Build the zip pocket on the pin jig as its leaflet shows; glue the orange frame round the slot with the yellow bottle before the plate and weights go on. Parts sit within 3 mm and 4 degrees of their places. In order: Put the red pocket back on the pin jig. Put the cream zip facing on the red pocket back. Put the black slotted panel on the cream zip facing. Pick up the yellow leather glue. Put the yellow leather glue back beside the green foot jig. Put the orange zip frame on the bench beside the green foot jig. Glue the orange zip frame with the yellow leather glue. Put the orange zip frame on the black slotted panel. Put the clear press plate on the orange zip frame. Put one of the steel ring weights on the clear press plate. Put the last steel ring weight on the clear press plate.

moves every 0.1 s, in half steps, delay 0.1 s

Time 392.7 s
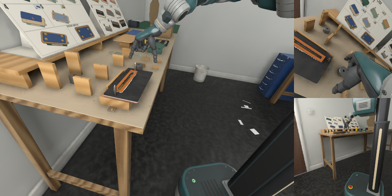C536 R500554400498600498403499525069t516489623i515604624m506543574r490540566l479539560e589482443

R548494635503500497500
R548496633
R546502625503500497500
R542504614e530462485
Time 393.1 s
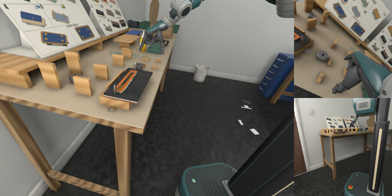C536 R510552428499600500403499525069t516489623i515604624m506543574r490540566l479539560e606468441

R531510583
R520514553502500500500
R509512523
R503506505
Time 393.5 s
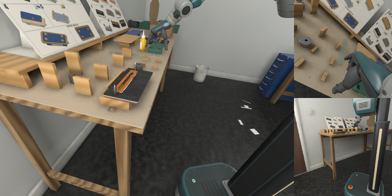C536 R517553447500600501403500525069t516489623i515604624m506543574r490540566l479539560e610462439

hold
hold
hold
hold
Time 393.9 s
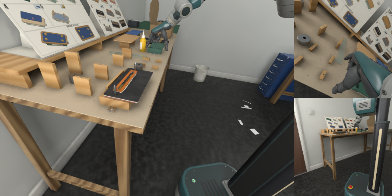C536 R517554448500600501403500525069t516489623i515604624m506543574r490540566l479539560e610462439

hold
R499502496
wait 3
R496512499
R492526500
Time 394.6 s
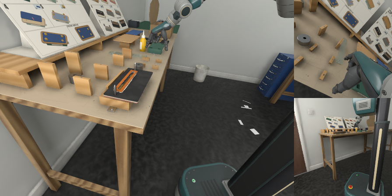C536 R517554448500600501403500525069t516489623i515604624m506543574r490540566l479539560e610462439

R489540498
R489546498
R494542499
R498534498
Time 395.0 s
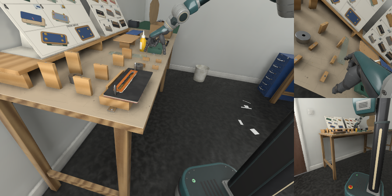C536 R515561448500600501403500525069t516489623i515604624m506543574r490540566l479539560e606466441

R500522498
R500516498500502500500
hold
hold
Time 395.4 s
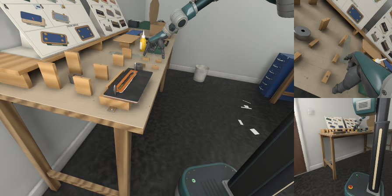C536 R514566448500600501403500526069t516489623i515604624m506543574r490540566l479539560e604470442

hold
hold
R502502498
R508504500i500499500
R517504502
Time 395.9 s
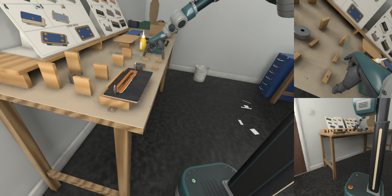C536 R514566448500600501403500526069t516489623i515605624m506543574r490540566l479539560e604470442

R526502505
R532502507
R537504508i499497501
R539504508
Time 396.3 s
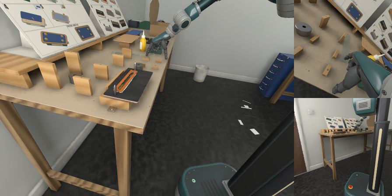C536 R520566450500600501403500526070t516489623i516606624m506543574r490540566l479539560e607468441

R536504506i499496501
R534504507
R530504506i500495501
R523504503
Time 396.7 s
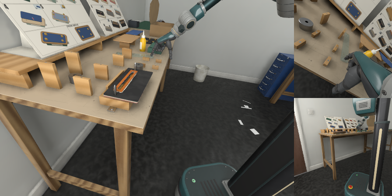C536 R527567452500600501403499526070t516489623i515606623m506543574r490540566l479539560e611465440

R512504499
Ri501496501
Ri501494502
Ri501493502
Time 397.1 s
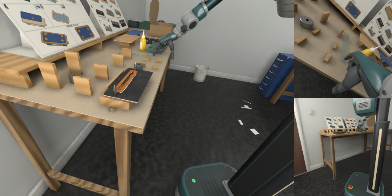C536 R529566453500600501403499526069t516489623i515604624m506543574r490540566l479539560e613464439

Rt499503501i500488504
R502494498t499505501i500486504
R502478498i500486504
R502464498
R499458496t500501500i500503499
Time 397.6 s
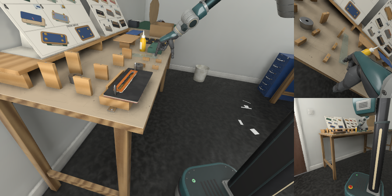C536 R529564453500600501403500526058t515494624i515591628m506543574r490540566l479539560e612461438

R500472498i500509498
R500488498i500509498
Ri500506498
hold
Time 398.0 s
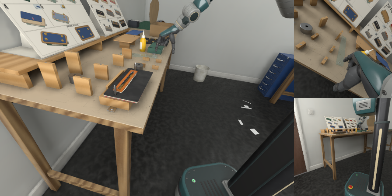C536 R529558453500600501403500526060t515495624i515596626m506543574r490540566l479539560e609453435

hold
Ri501501500m500500502
Rt500498500i503503500m499501515
Rt500495499i506505499m499517537
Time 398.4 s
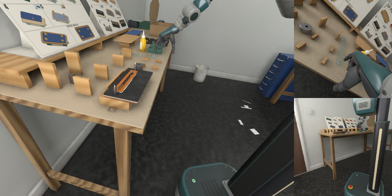C536 R529558453500600501403500526061t515495624i516599625m506543575r490540566l479539560e609452435

Rt500494499i506506499m500548547
Rt500495499i506504499m501559534
Rm501547513
Rm501520500
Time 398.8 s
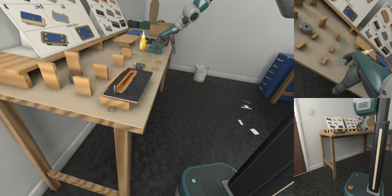C536 R529558453500600501403500526096t515488623i523605624m506593626r490540566l479539560e609452435

Rm500507499
Rt500501500i500497501m500498500
R489500498t500506501i500489501m500492500
R475498499500502500500t500511501i500484501m500487500
